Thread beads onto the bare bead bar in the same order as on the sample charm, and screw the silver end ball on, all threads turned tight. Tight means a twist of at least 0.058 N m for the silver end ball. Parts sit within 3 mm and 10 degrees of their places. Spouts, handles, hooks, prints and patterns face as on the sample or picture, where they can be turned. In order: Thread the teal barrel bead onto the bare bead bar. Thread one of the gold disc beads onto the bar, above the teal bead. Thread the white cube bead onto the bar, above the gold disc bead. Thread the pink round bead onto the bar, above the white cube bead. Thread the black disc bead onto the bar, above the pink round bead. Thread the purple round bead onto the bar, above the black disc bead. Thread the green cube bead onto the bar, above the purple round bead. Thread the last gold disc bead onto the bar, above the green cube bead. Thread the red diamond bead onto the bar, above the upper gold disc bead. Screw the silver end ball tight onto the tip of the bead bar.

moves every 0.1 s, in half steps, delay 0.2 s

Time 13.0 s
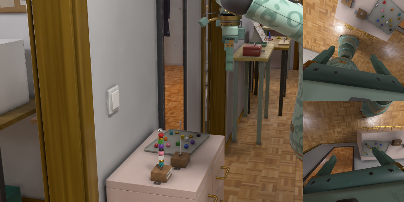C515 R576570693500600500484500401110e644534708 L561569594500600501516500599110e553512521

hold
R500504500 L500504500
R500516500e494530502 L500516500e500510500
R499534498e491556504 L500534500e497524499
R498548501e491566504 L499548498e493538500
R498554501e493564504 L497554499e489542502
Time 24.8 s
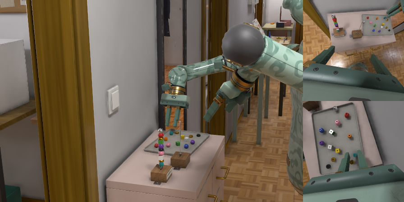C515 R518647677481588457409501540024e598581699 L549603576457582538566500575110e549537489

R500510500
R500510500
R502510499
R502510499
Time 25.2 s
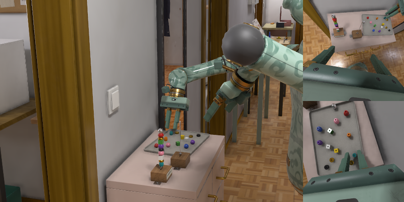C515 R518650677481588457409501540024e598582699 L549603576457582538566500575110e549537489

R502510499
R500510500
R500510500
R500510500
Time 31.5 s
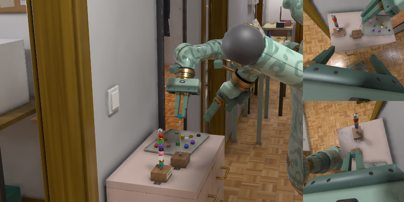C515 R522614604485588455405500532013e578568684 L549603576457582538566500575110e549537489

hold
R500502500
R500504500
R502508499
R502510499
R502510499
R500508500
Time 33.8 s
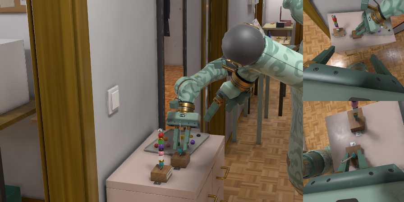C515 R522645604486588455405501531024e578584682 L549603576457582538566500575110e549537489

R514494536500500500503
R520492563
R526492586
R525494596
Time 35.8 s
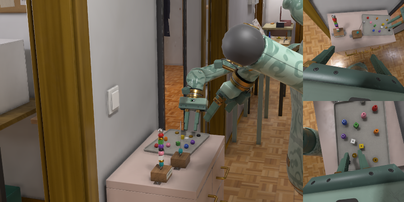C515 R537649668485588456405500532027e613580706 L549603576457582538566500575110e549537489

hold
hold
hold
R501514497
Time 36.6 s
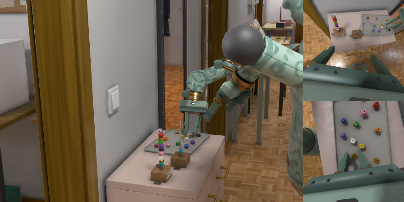C515 R537652668486588456405500532027e613581706 L549603576457582538566500575110e549537489

hold
R501500502
R501500502500500500485
hold
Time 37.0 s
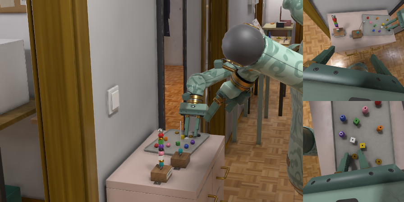C515 R537654668485588456405500532027e612582705 L549603576457582538566500575110e549537489

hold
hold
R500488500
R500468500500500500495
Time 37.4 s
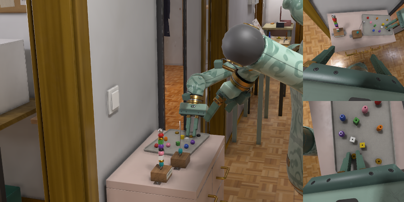C515 R537655668486588456405500532016e612582705 L549603576457582538566500575110e549537489

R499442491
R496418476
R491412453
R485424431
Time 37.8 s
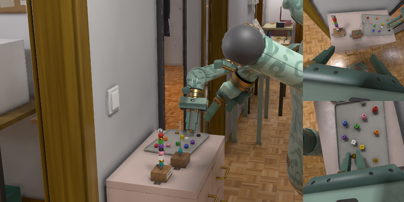C515 R537646667485588456405500532016e613580706 L549603576457582538566500575110e549537489

R480436415
R478442409
R480446408
R480444405498500501500e448478477
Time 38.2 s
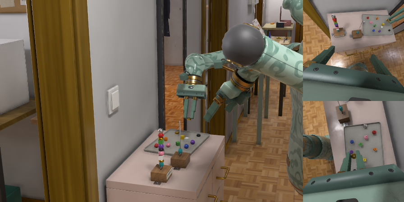C515 R533630652486589456405500532016e609575705 L549603576457582538566500575110e549537489

R480448408e445476472
R478448406
R479454403
R478460402
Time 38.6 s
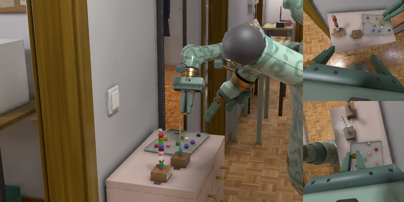C515 R529620634485589456405500532016e597571699 L549603576457582538566500575110e549537489

R478476406
R481494414498500501500
R487508434
R492514462
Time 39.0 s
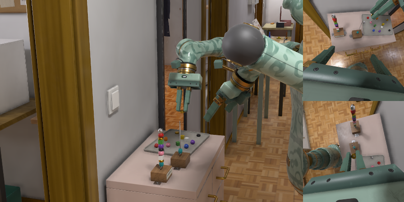C515 R524612611486589456405500531016e583567689 L549603576457582538566500575110e549537489

R496512483
R501506494
hold
R501500502
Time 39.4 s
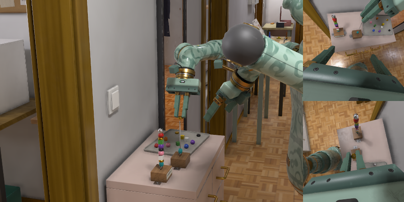C515 R522615604485588456405500532016e577569683 L549603576457582538566500575110e549537489

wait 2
R500502500
R500504500
R500508500
R501510502
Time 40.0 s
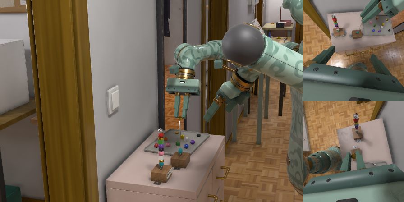C515 R522615604485588456405500532016e577569683 L549603576457582538566500575110e549537489

R501510502
R502506499
hold
hold
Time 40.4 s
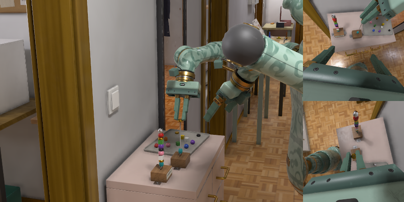C515 R522617604486588456405500532016e577570683 L549603576457582538566500575110e549537489

hold
R500516500
R500538500
R500560500
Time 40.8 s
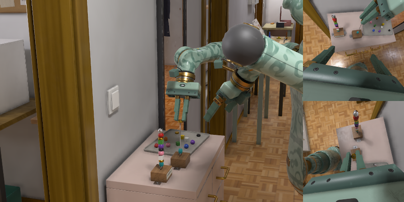C515 R522618604485588456405500532016e577570683 L549603576457582538566500575110e549537489

R500572500
R501576502
R503568501
R502548499
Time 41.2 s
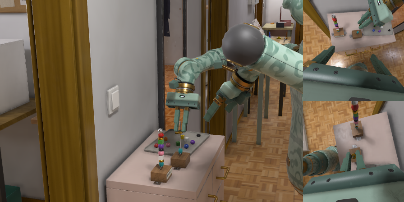C515 R522629604486588456405500531016e577577683 L549603576457582538566500575110e549537489

R502528499500500500510
R501514502
R501504502
hold
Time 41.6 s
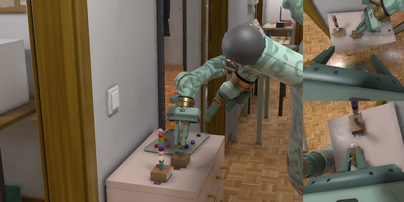C515 R522640604486588455405500531016e577583682 L549603576457582538566500575110e549537489

R502498503
R509496521
R513494542500498500497
R518492555500488500500
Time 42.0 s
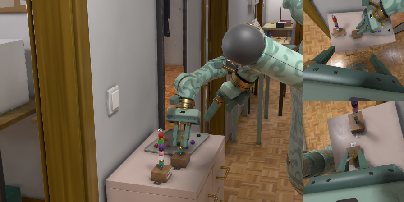C515 R522641604486588455405500531026e578583683 L549603576457582538566500575110e549537489

R520494559500474500500
R517496558500466500500
R515500555502462499500
R512500554502462499500
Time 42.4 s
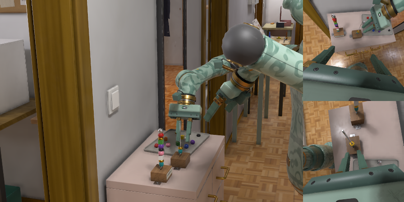C515 R526640615489588454403500522023e584581689 L549603576457582538566500575110e549537489

R512500554500460500500
R511502555500460500500
R511502555502460499500
R512502554502462499500
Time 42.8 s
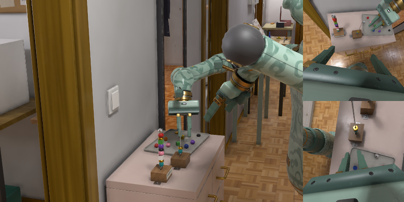C515 R528640627503588453400500494023e587580692 L549603576457582538566500575110e549537489

R512502554501462502500
R511502555501460502500
R511504555502460499500
R509506554502460499500
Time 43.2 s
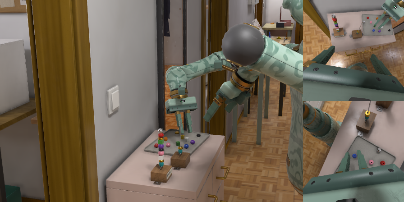C515 R531641639516588456406500466023e587578692 L549603576457582538566500575110e549537489

R511510553500462500500
R512518550500468500500
R507524543503476501500
R503528527503486501500
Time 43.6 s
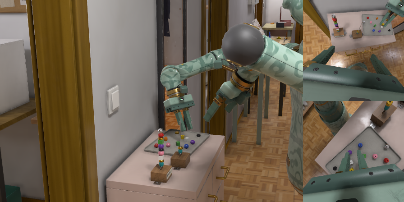C515 R533642651528588462420500440023e585576691 L548603576457582538566500575110e549537489

R502526511
R502516503
hold
hold
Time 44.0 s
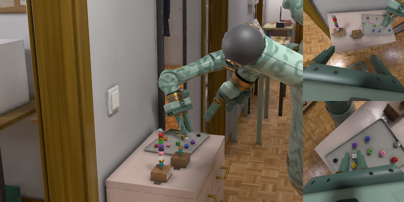C515 R534648657533588466427501431023e584577689 L548603576457582538566500575110e549537489

hold
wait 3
R500512500500498500500
R499526503
R499530503500498500500
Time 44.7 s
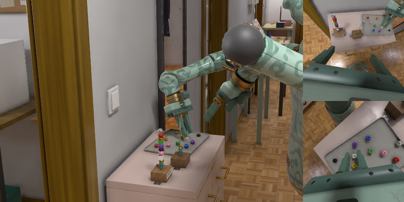C515 R534648657532588466427501432023e584578689 L549603576457582538566500575110e549537489

R501522502
R502512499
hold
hold
